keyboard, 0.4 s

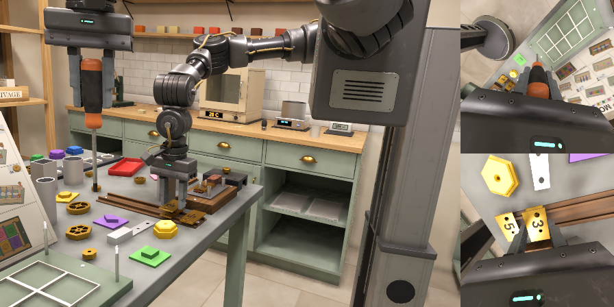R -124 347 835, 1 100 0, -91 1 40, 41. L -200 60 516, 0 100 0, -98 0 -17, 29. Base. Camera 388, 2 24 97, 100 -7 0

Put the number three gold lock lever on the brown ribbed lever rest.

R> a1 f11 s2 x10 L> x29
